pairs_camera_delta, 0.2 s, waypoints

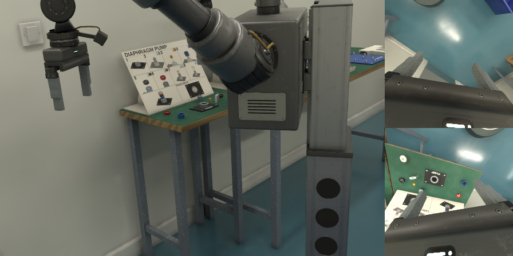R 47 -284 1797, 7 94 33, -29 33 -90, 110. L -275 -70 1017, 7 94 33, -29 33 -90, 110. Base. Camera 563, -7 -94 -33

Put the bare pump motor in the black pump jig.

R: position x=+1 y=+0 z=-1 rotation rx=+0.1 ry=+0.0 rz=+0.1 | L: position x=+1 y=+0 z=-1 | base forward=+17 left=+1 turn_left=+5.9
